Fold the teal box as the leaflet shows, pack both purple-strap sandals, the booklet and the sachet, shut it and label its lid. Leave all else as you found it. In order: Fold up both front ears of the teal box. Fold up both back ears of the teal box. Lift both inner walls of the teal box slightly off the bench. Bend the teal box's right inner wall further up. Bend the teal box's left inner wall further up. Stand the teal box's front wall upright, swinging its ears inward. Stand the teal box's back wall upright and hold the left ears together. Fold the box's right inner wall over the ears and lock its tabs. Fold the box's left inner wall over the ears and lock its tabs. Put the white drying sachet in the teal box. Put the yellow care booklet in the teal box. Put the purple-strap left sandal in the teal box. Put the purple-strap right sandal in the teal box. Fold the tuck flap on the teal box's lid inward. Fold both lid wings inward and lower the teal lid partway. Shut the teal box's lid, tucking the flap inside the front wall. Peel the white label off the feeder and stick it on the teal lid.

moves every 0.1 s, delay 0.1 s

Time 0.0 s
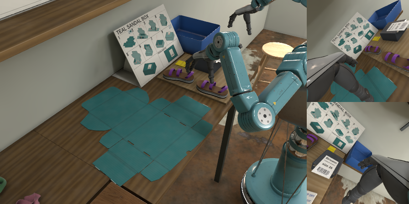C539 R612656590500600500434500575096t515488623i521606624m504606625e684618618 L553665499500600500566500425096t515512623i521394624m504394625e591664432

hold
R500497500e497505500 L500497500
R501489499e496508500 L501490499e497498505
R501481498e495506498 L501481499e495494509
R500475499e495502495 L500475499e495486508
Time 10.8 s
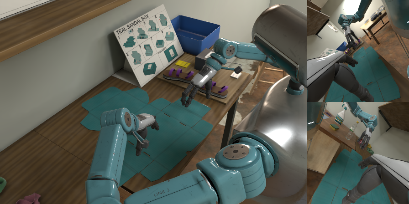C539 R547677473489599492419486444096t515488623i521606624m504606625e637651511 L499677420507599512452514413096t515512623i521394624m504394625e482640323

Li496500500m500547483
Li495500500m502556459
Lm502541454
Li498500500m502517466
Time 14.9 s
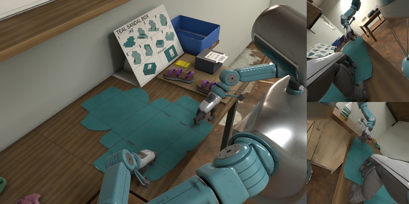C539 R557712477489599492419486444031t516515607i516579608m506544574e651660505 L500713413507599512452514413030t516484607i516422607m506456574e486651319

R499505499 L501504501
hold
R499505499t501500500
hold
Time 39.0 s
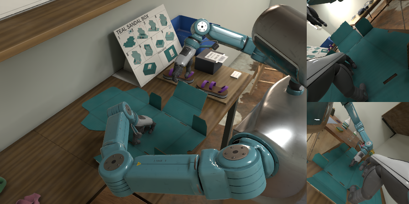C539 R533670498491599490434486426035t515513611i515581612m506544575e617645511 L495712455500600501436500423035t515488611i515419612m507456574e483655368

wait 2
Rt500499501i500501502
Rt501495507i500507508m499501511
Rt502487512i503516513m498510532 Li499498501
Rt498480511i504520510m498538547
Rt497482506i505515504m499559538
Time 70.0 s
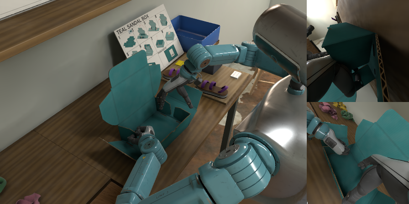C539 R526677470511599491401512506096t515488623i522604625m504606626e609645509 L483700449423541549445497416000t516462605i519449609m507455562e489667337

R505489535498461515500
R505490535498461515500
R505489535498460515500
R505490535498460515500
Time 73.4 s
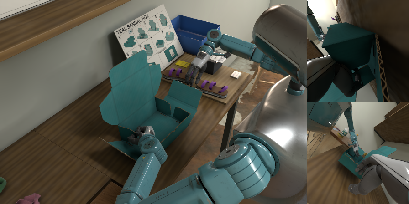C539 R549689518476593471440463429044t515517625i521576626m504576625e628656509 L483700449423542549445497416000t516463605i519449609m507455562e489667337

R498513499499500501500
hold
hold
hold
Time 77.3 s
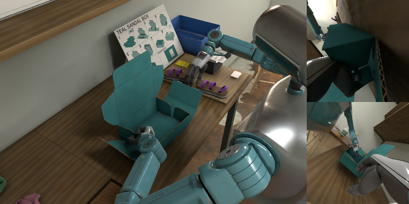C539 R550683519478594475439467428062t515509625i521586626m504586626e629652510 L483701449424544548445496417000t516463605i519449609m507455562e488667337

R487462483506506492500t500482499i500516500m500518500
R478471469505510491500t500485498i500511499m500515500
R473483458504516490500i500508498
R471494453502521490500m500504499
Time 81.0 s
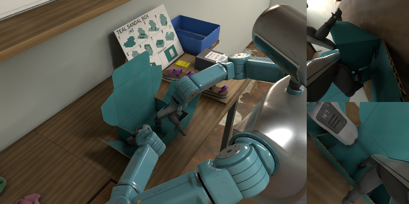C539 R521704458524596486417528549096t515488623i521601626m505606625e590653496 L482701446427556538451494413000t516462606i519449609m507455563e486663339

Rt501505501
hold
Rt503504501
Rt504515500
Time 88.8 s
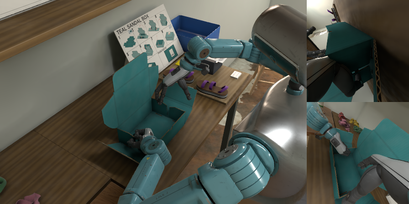C539 R525675477504600491403502474096t515488623i521604625m504606625e612644510 L482702445419544538456496410000t517462605i519449608m507455563e489669337

R503489537497461515500
R503489536498460515500
R503490533498463514500
R502493520498476509500
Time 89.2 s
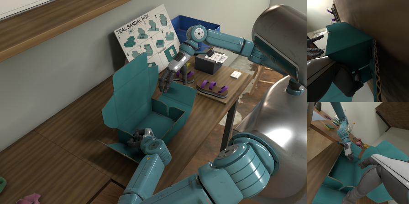C539 R526670492489598485434481427096t515488623i521604625m504606625e612646510 L482701445419544538456496410000t517462605i519449609m507455563e489669337

hold
R500500500501498500500 L498505499
hold
R499501500
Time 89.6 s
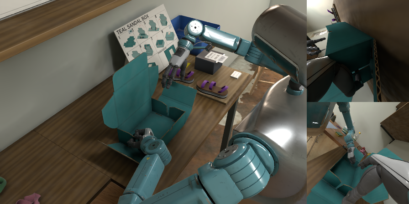C539 R526669494487598483441479422096t515488623i521604625m504606625e610646509 L482701445419544539456496411000t517462605i519449609m507455563e489669337

R500501501t500507502i500497501m500498500
R503501507t500513502i500492501m500492500
R508502515t500516501i500489500m500488500
R512503522499499501500m500488500
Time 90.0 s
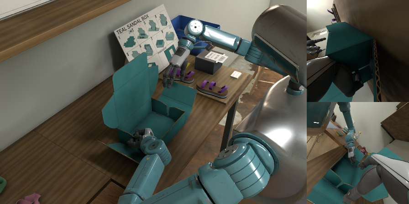C539 R528669497487598483441479422083t515499625i521596627m504599625e611646509 L482701445419544539455496411000t517462605i519449609m507455563e489669337

R515503526t500509499i500496498m500488500
R516503528t500510500i500494499m500488500
R516504528499499500500t500512500i500489500m500488500
R516504528t500506500i500488500m500488500
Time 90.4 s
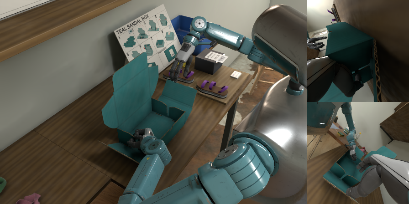C539 R534671508486597481442477422059t515512625i521587625m504584625e614645510 L482701445419544539455496411000t517462605i519449609m507455563e489669336

R516504528499499501500t500503500i500490500m500495500
R515507527499499501500t500502500i500495500m500496500e503495501
R514511523498499501500t500503500i500497500
R510516517497500502500t500506499i500496499m500496499
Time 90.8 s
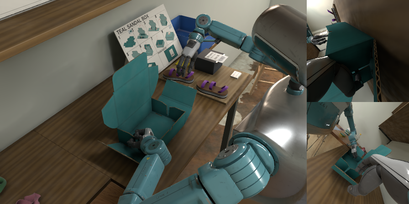C539 R541674519485597479444474421047t515516625i521577625m504577625e615644511 L482701445419543539455496411000t517462605i519449609m507455563e489669336

R506522511496500503500t500501500i500499500m500499500
R503524506496500503500t500505500i500496500m500498500
R501523502496500502500t500499500i500501500m500501500
R499521500497500502500i500501500
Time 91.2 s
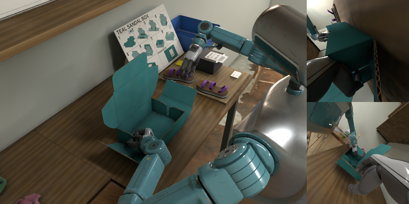C539 R543683522481594473445467423040t515520624i521574625m504575625e614648509 L482701445419543539455496411000t517462605i519448609m507455563e489669336

R498520498497500502500
R498520498497500503500
R498519498497500502500
R499512499
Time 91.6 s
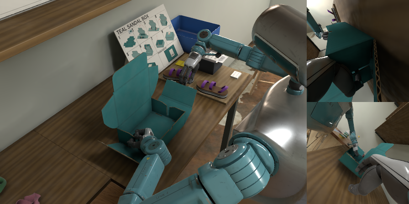C539 R542691521477592468446461425044t515518624i521576625m504576625e612652508 L482701445419543539455496411000t517462605i519448609m507455563e489669336

hold
hold
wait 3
R500500499
hold
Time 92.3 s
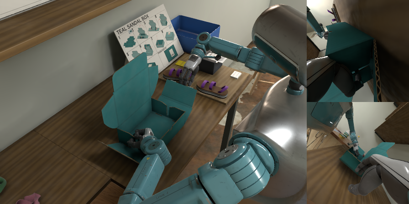C539 R542692521477592468446461425044t515518624i521576625m504576625e612653507 L482701445419543539455496411000t517462605i519449609m507455563e489669336

hold
hold
R494500492499500501500
R489500485
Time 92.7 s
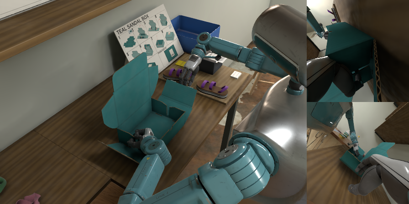C539 R542692520477592468446461425044t515518624i521576625m504576625e613653507 L482701445419543539455496411000t517462605i519449609m507455563e489669336

R487498482502500499500
R488496483504500497500e507499502
R489495483505500496500e505497503
R489496484504500497500e502499500
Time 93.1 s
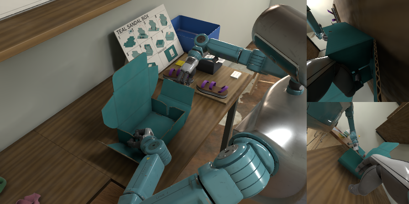C539 R537691513480594471445465424044t515518624i521576625m504576625e615654508 L482701445419543539455496411000t517462605i519449609m507455563e489669337

R488495483498500502500e499504498
R488495482492500506500
R487496481488500508500
R486497480487500509500
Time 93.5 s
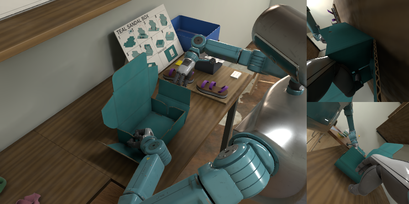C539 R532689506476591467447459426044t515518624i521576625m504576625e614657506 L482701445419543539455496411000t517462605i519449609m507455563e489669336

R485499479486500510500m500500501
R485501479487500510500m500501501
R485502478488500509500
R485502478490500507500
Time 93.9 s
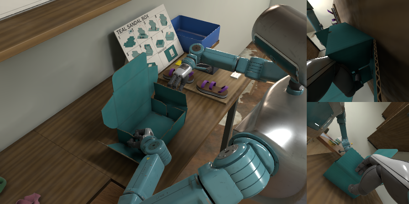C539 R526688496464579450454439436043t515518624i521575625m504576626e611664502 L482701445419543539456496411000t517462605i519449609m507455563e489669336

R486503479
R487503482500500500500
R488504486504500497500m500500499
R488505488508500495500i501502501m500501500e496494502
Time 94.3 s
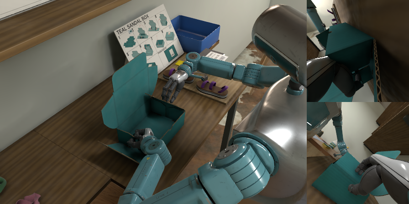C539 R520689488461575446457433439043t515518624i521576625m504575625e608667499 L482701445419543539456496410000t517462605i519449609m507455563e489669336

R490507491516501496500i500501500e501491506
R493508494523502497500m500503501e507490508
R494510495527503499500i500499500e511491509
R494511496529504501500
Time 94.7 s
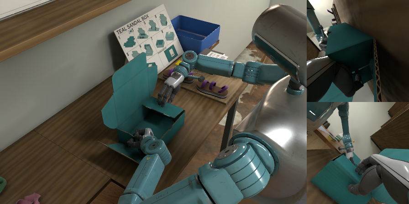C539 R516692485465588468452453426044t515518624i521577625m504577625e610663502 L482701445419543539456496410000t517462605i519449609m507455563e489669336

R494513497529505503500
R494513499528506505500m500499500
R494514500525506508500
R495514501522506511500i500498500
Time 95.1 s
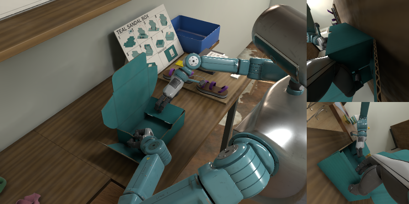C539 R514697486459591509447484416044t515518624i521577626m504577625e615661505 L482701445419543539456496410000t517462605i519449609m507455563e489669337

R496514501517504512500
R496512502513503511500
R497508501508502507500
hold
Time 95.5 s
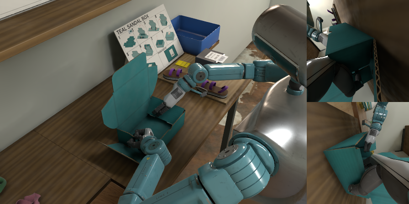C539 R512701487446578531444494417044t515517624i521577626m504576625e619664504 L482701445419543539456496411000t517462605i519449609m507455563e489669336

hold
hold
R501502501501500500500t500504500m500495500
R502503501501500501500
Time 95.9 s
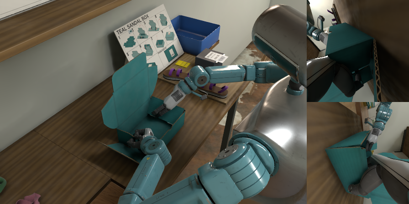C539 R512702487445577533444495417043t515518624i521576626m504575625e620665504 L482701445419543539456496411000t517462605i519449609m507455563e489669336

R502503502t500504500i500499500m500495500
R501502503501500501500t500504500m500495500
R501502503m500495500
R501502502501500501500t500503500m499500500
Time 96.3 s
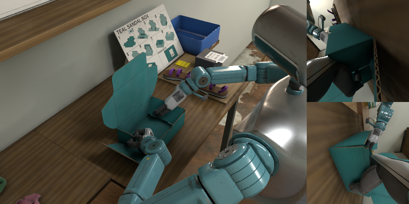C539 R512702487444576533444495417036t515523624i521577626m504570626e621665504 L482701445419543539456496411000t517462605i519449609m507455563e489669336

R502502503t500503501m500501500
R502502503t500503500
R501502503500500501500t500504500
R501502503t500505500
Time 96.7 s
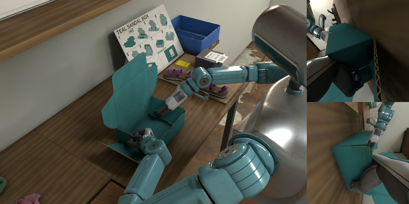C539 R513703488443575534444495417034t516526624i521577626m504572626e622665504 L482701445419543539456496411000t517462605i519449609m507455563e489669336

R502502503501500501500
R502502503t499504500
R501502503t499504500
R501502503500500501500t500504500
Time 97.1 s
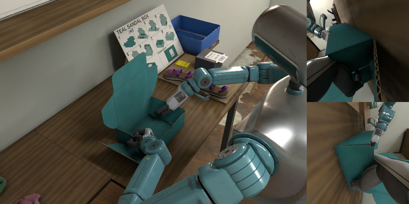C539 R514704489442574534444495417029t515531625i521577626m504573626e623665504 L482701445419543539456496411000t517462605i519449609m507455563e489669336

R502502504501500501500t500504500
R502502504501500501500t500504500i500499500
R502504503503500503500t500504500
R502505502504500506500t500504500
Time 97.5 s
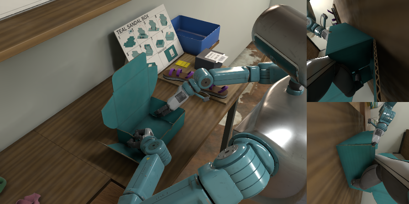C539 R514704490440572536445495417026t515535625i521579626m504574626e625666504 L482701444419543539456496411000t517462605i519449609m507455563e489669336

R502508502505500507500t500501500m500498499
R503511501505500506500t501513495i499489498m500493498
R504512501504500504500t503528487i499479495m500488496
R504512501503499503500t505538479i499472492m500484495
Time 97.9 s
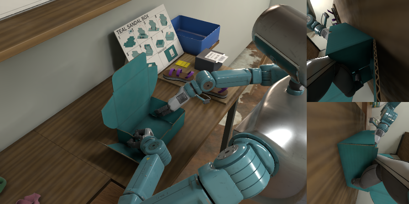C539 R514703490437567539444495417020t516538624i521574625m504571625e627668503 L482701444419543539456496411000t517462605i519449609m507455563e489669337

Rt505536480i499476493
Rt505536480i499477493m501487496
hold
R503511500t505533482i500482494m500490496
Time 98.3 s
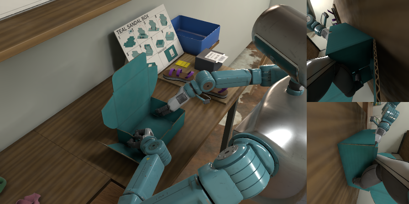C539 R514703490438568540442496418012t514540623i520567624m505566625e626668503 L482701444419543539455496411000t517462605i519449609m507455563e489669337

Rt504528486i500487496m500493497
R503512500t504524489i500490497m500494498
Rt503522490i499491497m500495498
R503513500503496504500t503520491i499493498m500496498
R503514499506496502500t503519492
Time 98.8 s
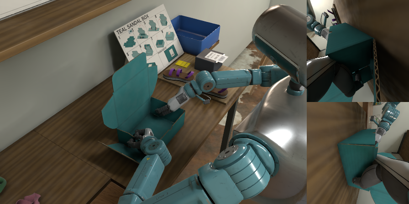C539 R514703490439567541442497419012t515540623i521567624m504567625e626668503 L482701444419543539456496411000t517462605i519449609m507455563e489669337

R503515499508496500500t503518492i500494498m500496498
R502516499509496499500t503517493
R502516498510496499500t503516494m500497499
R502516498508497500500t503515494i500496499
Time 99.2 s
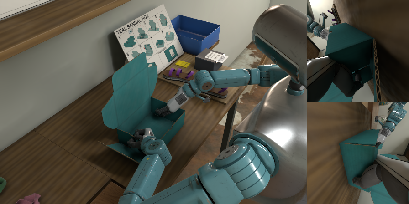C539 R514704491442567547444508418009t514541623i521566624m504565624e623668503 L482701444419543539456496410000t517462605i519449609m507455563e489669337

R502516498506497501500
Rt503515494i500497499m500498499
Ri500497500m500498500
hold
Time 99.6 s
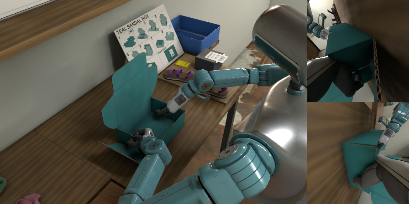C539 R514704491443567548444512418007t513542623i521564623m504563623e623667503 L482701444419543539456496410000t517462605i519449609m507455563e489669337

hold
hold
hold
R501514498
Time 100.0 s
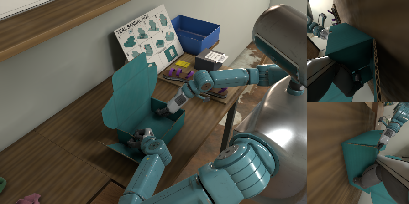C539 R514704491443567548444512418006t513542623i521563624m504562624e623667503 L482701444419543539456496410000t517462605i519449609m507455563e489669337

R501514498503498503500t504512496i500501500m500501500
R501514498504498503500t504510497i500502500
R501514499504498502500t503509497i500502500m500502500
R502514499504498501500t503508498i500502501
